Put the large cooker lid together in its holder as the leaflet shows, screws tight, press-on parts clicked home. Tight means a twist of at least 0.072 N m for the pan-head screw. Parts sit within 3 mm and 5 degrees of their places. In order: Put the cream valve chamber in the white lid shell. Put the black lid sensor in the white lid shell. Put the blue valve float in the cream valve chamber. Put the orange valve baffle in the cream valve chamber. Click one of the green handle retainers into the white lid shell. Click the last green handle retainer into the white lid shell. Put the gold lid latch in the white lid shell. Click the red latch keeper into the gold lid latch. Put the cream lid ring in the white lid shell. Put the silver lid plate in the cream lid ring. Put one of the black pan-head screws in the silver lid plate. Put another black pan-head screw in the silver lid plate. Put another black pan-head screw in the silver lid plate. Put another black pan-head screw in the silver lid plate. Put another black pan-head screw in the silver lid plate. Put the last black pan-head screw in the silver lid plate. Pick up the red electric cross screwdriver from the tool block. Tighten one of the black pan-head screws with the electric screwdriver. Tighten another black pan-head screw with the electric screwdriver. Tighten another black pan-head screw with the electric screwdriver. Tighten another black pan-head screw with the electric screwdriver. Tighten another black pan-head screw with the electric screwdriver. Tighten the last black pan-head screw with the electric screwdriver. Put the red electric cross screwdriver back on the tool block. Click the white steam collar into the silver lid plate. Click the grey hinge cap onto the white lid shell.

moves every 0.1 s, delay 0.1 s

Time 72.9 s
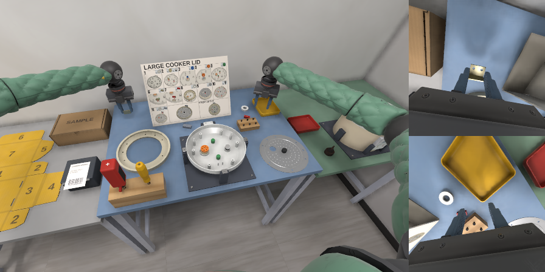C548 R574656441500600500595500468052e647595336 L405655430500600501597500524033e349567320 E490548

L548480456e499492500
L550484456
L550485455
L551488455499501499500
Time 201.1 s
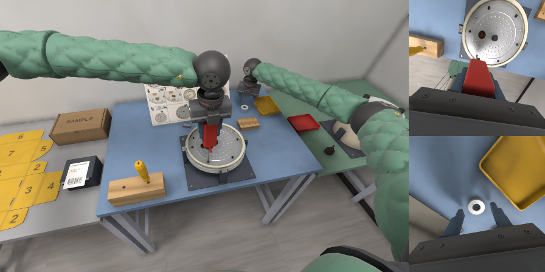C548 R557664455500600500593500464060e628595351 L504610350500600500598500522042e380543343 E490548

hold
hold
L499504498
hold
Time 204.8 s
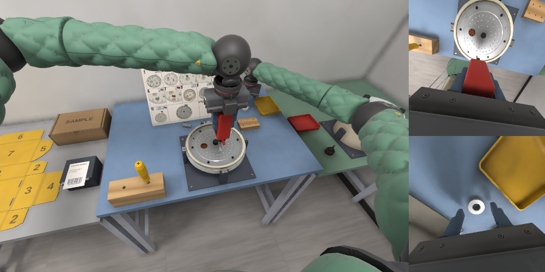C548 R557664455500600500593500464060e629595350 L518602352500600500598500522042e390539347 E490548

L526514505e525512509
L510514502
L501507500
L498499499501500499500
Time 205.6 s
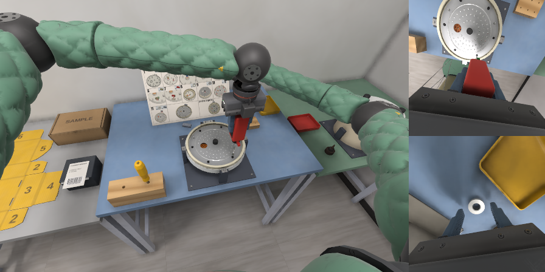C548 R557663455500600500593500464060e629595350 L527607354500600501598499522042e402541351 E490548

hold
hold
hold
hold
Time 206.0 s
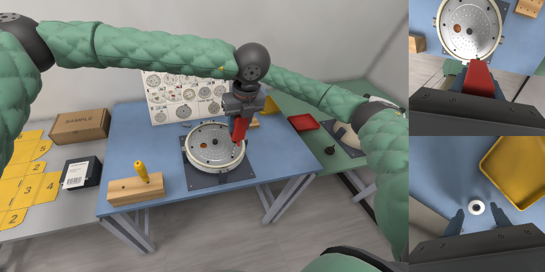C548 R556664455500600500593500464060e628595350 L527607354500600501598500522042e402541351 E490548

hold
hold
L499501498
L498503498
L498504498
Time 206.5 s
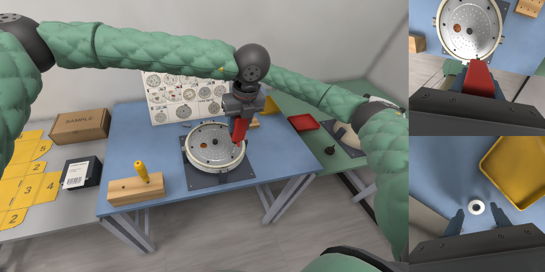C548 R556664455500600500593500464060e628595350 L527608354500600501598500522042e402541351 E490548

L499504498
L499505498
hold
hold
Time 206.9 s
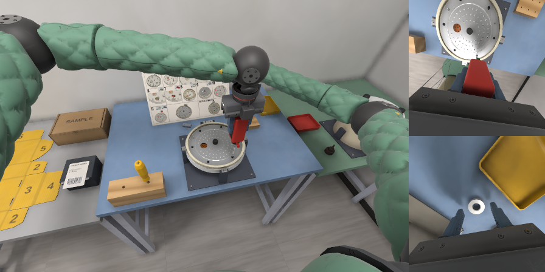C548 R557663455500600500593500464060e628595351 L527609355501600501598499522042e402542352 E490548

hold
hold
hold
hold
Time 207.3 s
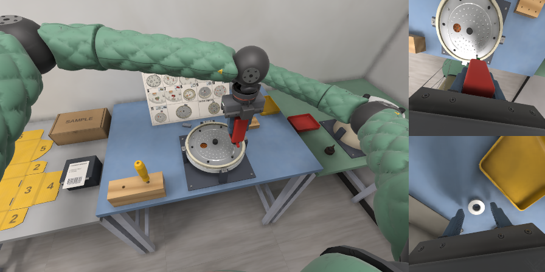C548 R556664455500600500593500464060e628595351 L527609355500600501598499522042e402542351 E490548

L499503498
hold
L499503499
L499504499
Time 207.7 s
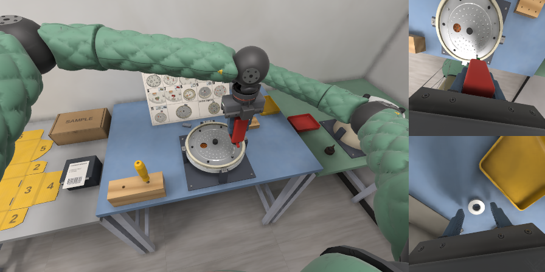C548 R556664455500600500593500464060e628595351 L527609355500600501598499522042e402542351 E490548

hold
hold
hold
hold
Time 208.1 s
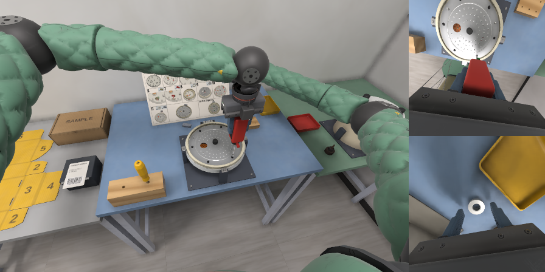C548 R557664455500600500593500464060e628595351 L527609355500600501598499522042e402542352 E490548

hold
L499504498
hold
hold
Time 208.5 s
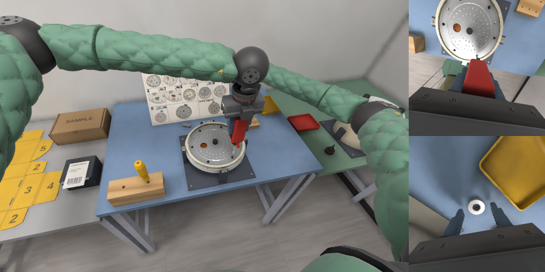C548 R556664455500600500593500464060e628595351 L527609355500600501598499522042e402542351 E490548

hold
hold
hold
L499504499
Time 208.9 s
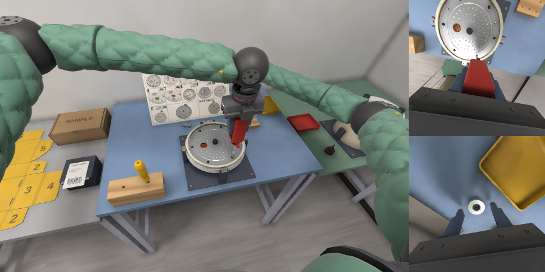C548 R557664455500600500593500464060e628595351 L527609355500600501598499522042e402542351 E490548

hold
hold
hold
hold
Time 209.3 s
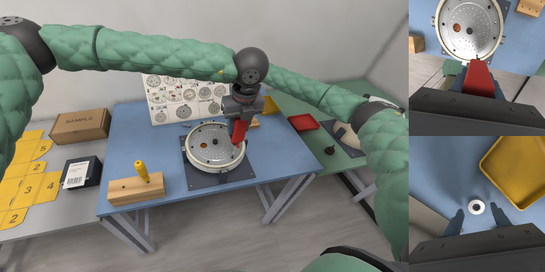C548 R557664455500600500593500464060e628595351 L527610355500600501598499522042e402542352 E490548

L499504498
hold
hold
hold
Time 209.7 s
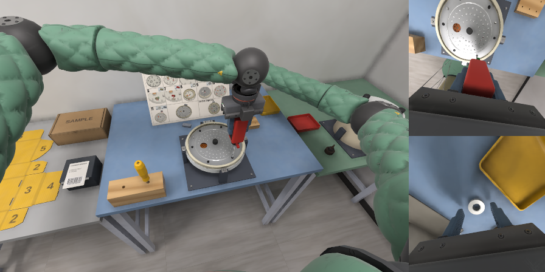C548 R556664455500600500593500464060e628595351 L527610355500600501598499522042e402542352 E490548

hold
L499504499
hold
hold
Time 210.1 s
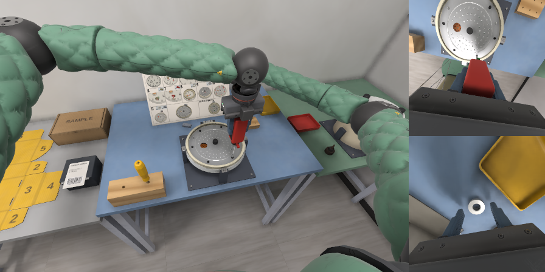C548 R557664455500600500593500464060e628595351 L527610355501600500597499523042e402542351 E490548

hold
hold
L499504498
hold
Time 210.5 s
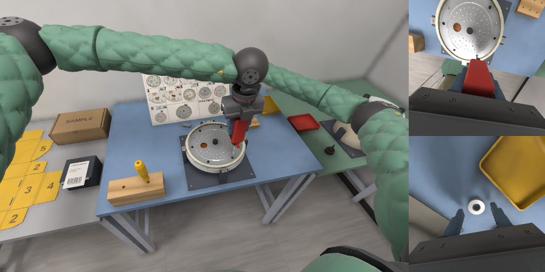C548 R557664455500600500593500464060e628595351 L527610355501600500597499523042e402543352 E490548

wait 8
L499497498
L500490500
L504479511
L508469524
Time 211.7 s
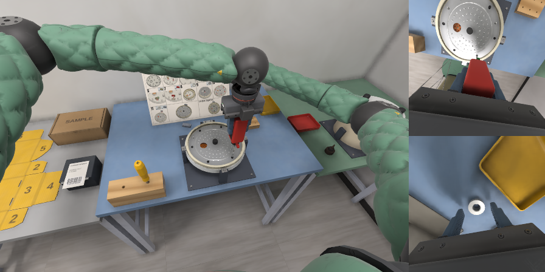C548 R556664455500600500593500464060e628595350 L527610354500600500597500523042e402542351 E490548

L514469540
L516488546501500500500
L513506539
L508516528
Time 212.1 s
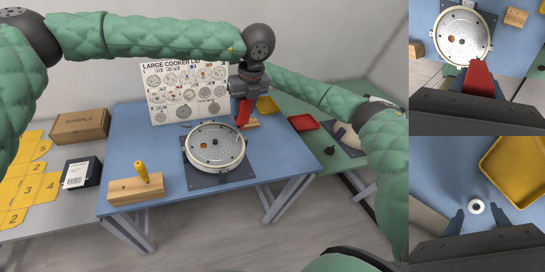C548 R557663455500600500593500464060e629595351 L532601370500600500598500522042e408539353 E490548

L503515514
L500506503
L499500498
hold
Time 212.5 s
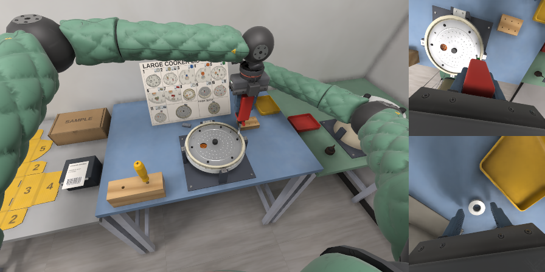C548 R556664454500600500593500464060e628595350 L535607377500600500598500522042e410542353 E490548

hold
hold
L499499499
hold
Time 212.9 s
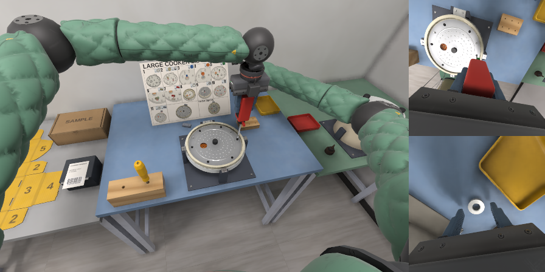C548 R556663455500600500593500464060e628595350 L535607377500600500598500522042e411542354 E490548

hold
hold
L499499498
L500502497
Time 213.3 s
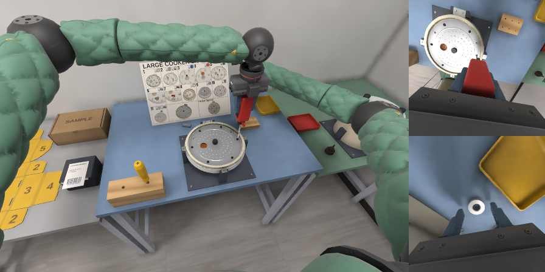C548 R556663455500600500593500464060e628595350 L535607377500600500598500522042e411542353 E490548

L500504497
L499505498
L499505498
hold
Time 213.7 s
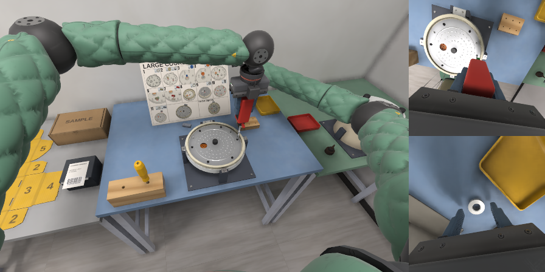C548 R556663455500600500593500464060e628595350 L535609377500600501598500522042e411543354 E490548

hold
hold
hold
hold
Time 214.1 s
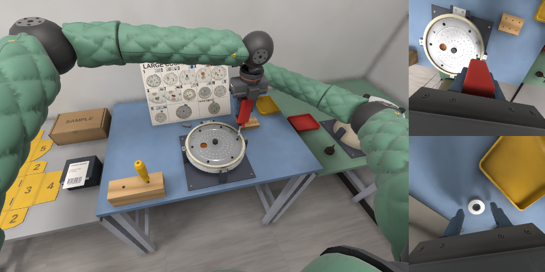C548 R556664455500600500593500464060e628595351 L535609377500600501598500522042e411543354 E490548

hold
hold
hold
hold
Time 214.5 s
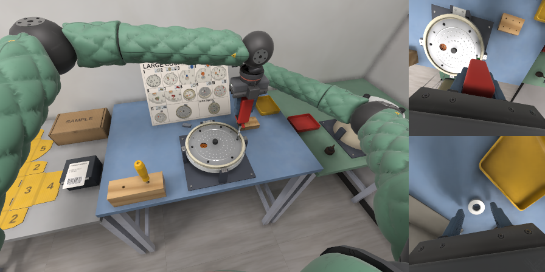C548 R556664455500600500593500464060e628595351 L535609377500600501598500522042e411543354 E490548

hold
hold
hold
hold
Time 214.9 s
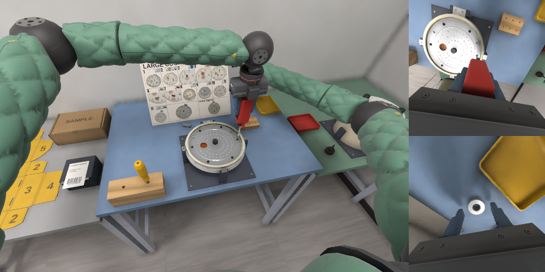C548 R556664455500600500593500464060e628595351 L535609377500600501598500522042e411543354 E490548

hold
L499504498
hold
hold
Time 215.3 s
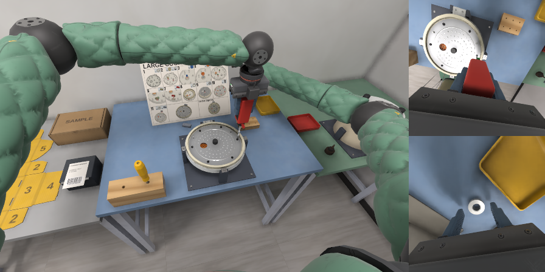C548 R556664455500600500593500464060e628595351 L535609377500600501598500522042e411543354 E490548

hold
L500504499
hold
hold
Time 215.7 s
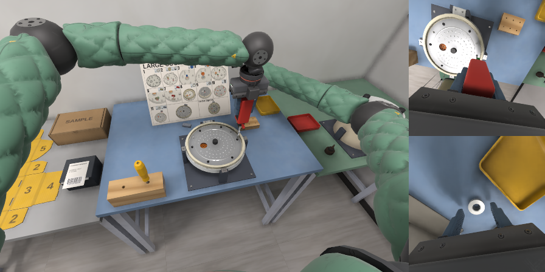C548 R556664455500600500593500464060e628595351 L535609377500600500598500522042e411544354 E490548

hold
hold
L499504498
hold
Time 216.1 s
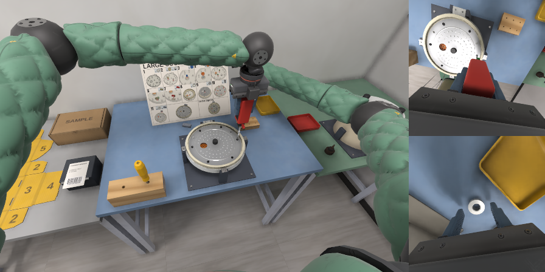C548 R556664455500600500593500464060e628595351 L535610377500600500598500522042e411544354 E490548

hold
hold
hold
hold
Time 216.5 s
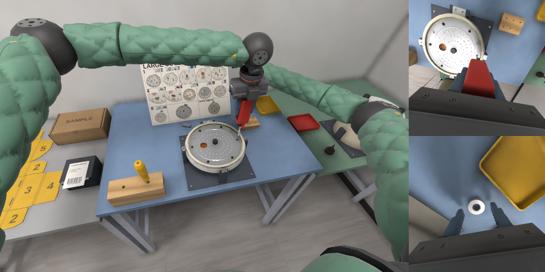C548 R556664455500600500593500464060e628595351 L535610377500600501598500522042e411544354 E490548

L499504498
hold
hold
hold
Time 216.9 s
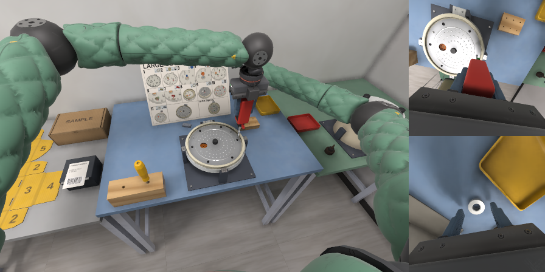C548 R556664455500600500593500464060e628595351 L535610377500600501598500522042e411544354 E490548

hold
hold
hold
hold
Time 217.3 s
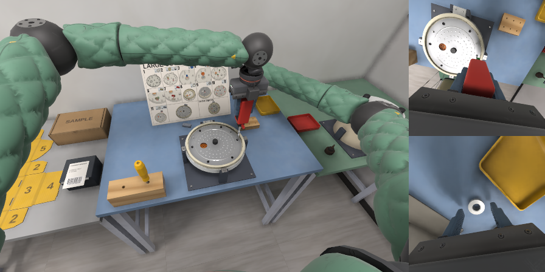C548 R556664455500600500593500464060e628595351 L535610377500600501597500523042e411544354 E490548

L500504498
hold
hold
hold
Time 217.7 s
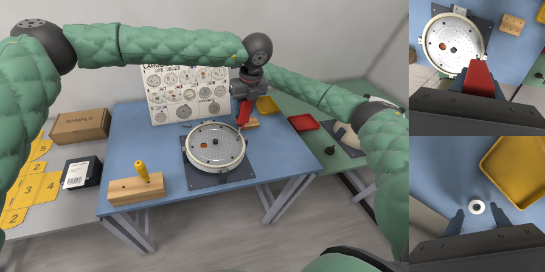C548 R557663455500600500593500464060e628595351 L535610377500600501597500523042e411544354 E490548

hold
hold
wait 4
L499497498
L498490500
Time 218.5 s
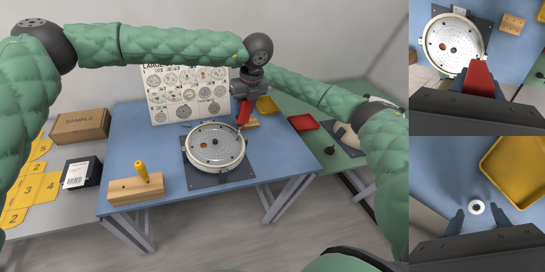C548 R556664455500600500593500464060e628595351 L535610377500600501597500523042e411544354 E490548

L491478508
L481468519
L468466532
L464486534
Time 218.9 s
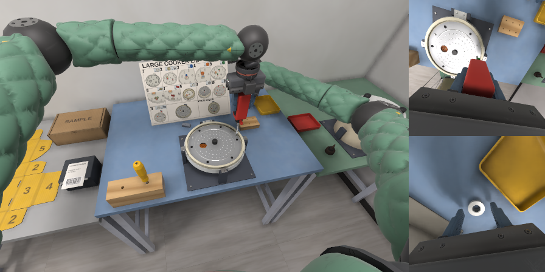C548 R556664454500600500593500464060e628595349 L531604380501600499597499522042e407541351 E490548

L469507531
L480516522
L492514511
L498507503
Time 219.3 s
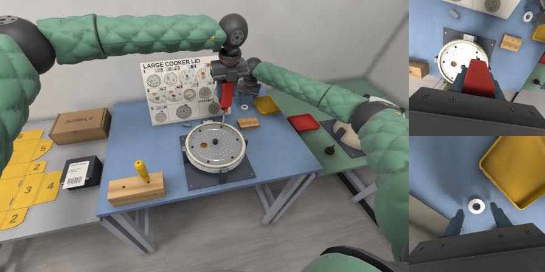C548 R557663455500600500593500464060e629595350 L520605394500600500598500522042e401542351 E490548

hold
hold
hold
hold
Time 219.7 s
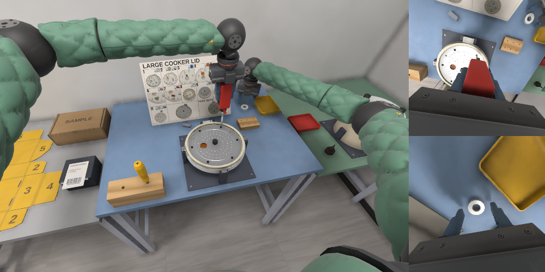C548 R556663454500600500593500464060e629595350 L519607394500600500598500522042e400543350 E490548

L499499499
hold
hold
hold
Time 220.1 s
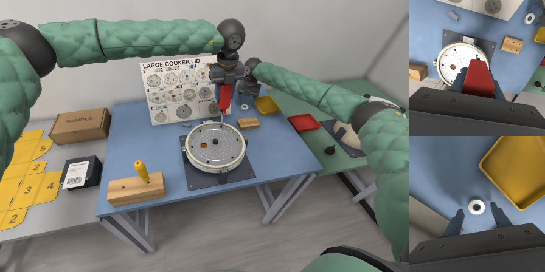C548 R557664455500600500593500464060e629595350 L519607395500600500598500522042e400544350 E490548

hold
hold
hold
L499500498
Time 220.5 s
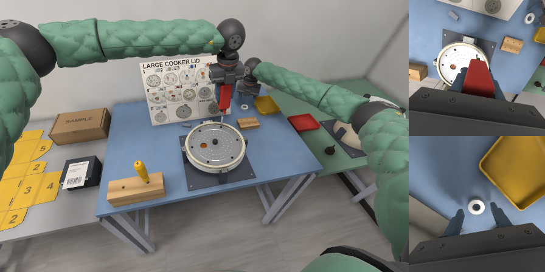C548 R556663455500600500593500464060e629595350 L519607394500600500598500522042e400544350 E490548

L500503498
L500505498
L499505499
L499505498
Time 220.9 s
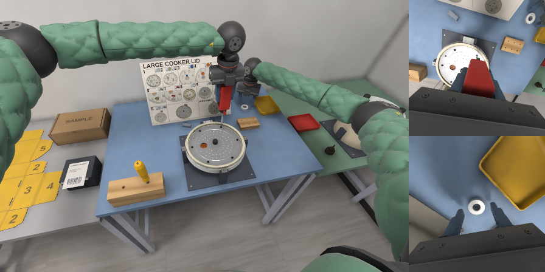C548 R557663455500600500593500464060e629595350 L519609394500600501598500522042e400544351 E490548

hold
hold
hold
hold
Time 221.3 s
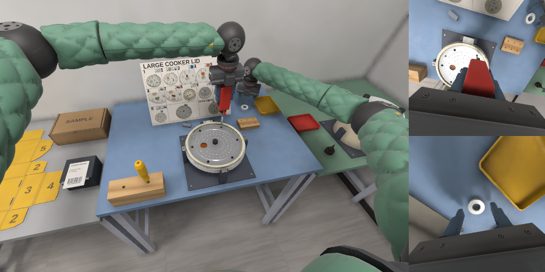C548 R557664455500600500593500464060e628595351 L519609395500600501598500522042e400545351 E490548

hold
hold
hold
hold
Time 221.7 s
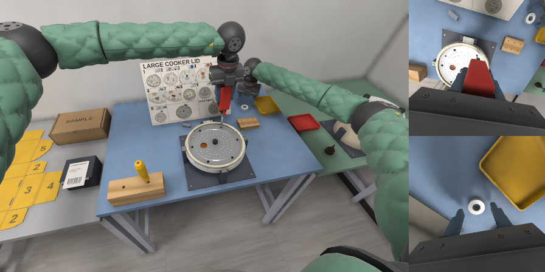C548 R557664455500600500593500464060e628595351 L519609395500600501598500522042e400545351 E490548

hold
hold
hold
L499504498
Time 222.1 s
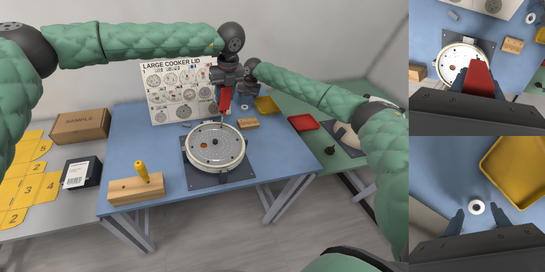C548 R557664455500600500593500464060e628595351 L519609395500600501598500522042e400545351 E490548

hold
L499504498
hold
hold
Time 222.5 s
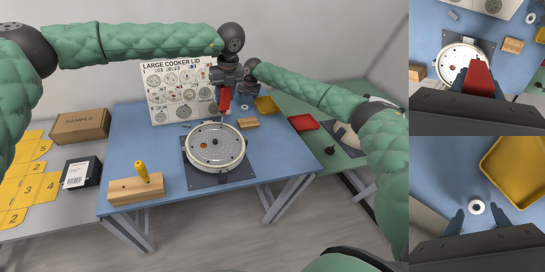C548 R557664455500600500593500464060e628595351 L519609395500600501598500522042e400545351 E490548

L499505498
hold
hold
hold
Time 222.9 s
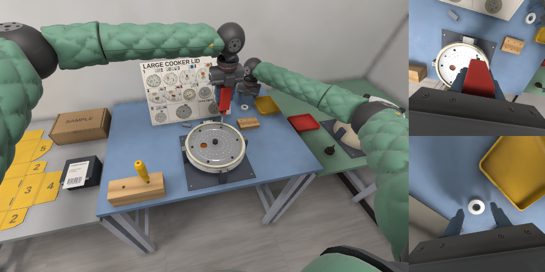C548 R557664455500600500593500464060e628595351 L519609395500600501598500522042e400545351 E490548

hold
hold
hold
hold
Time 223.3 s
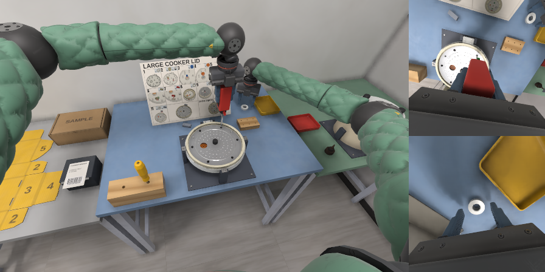C548 R557664455500600500593500464060e628595351 L519609395500600501598500522042e400545351 E490548

hold
hold
L499504498
hold
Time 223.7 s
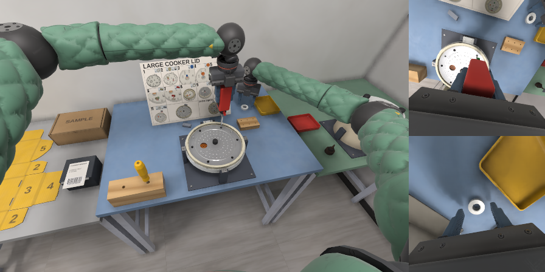C548 R557664455500600500593500464060e628595351 L519610395500600501598500522042e400545351 E490548

L500505498
hold
hold
hold
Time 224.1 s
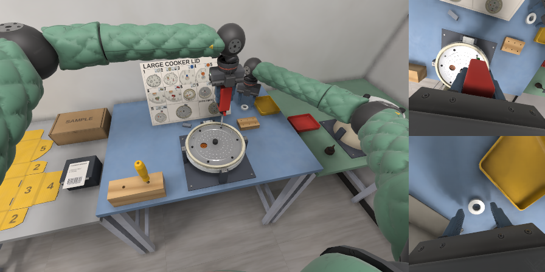C548 R557663455500600500593500464060e628595351 L519610395500600501597500523042e400545351 E490548

L499504499
hold
hold
hold
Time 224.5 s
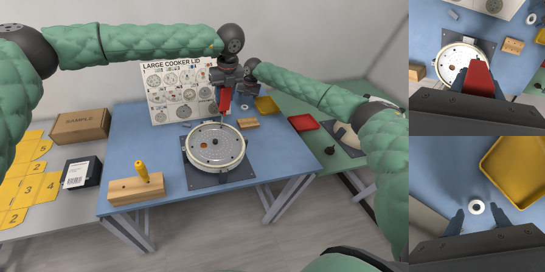C548 R557663455500600500593500464060e628595351 L519610395500600501597500524042e400545351 E490548

L500505498
hold
L500504498
hold
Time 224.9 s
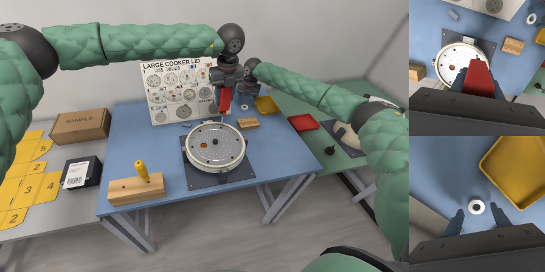C548 R557664455500600500593500464060e628595351 L519610395500600501597500523042e400545351 E490548

hold
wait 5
L499498498
L498490497
L491476493
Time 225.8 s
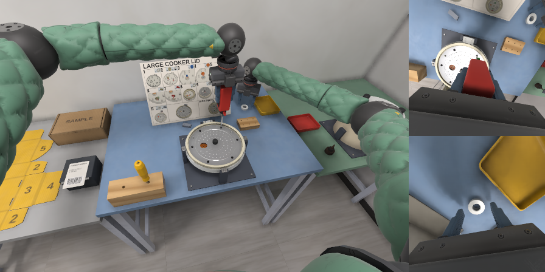C548 R557664455500600500593500464060e628595351 L519610395500600501597500523042e400545351 E490548

L480462486
L464453475
L454467467
L448480466
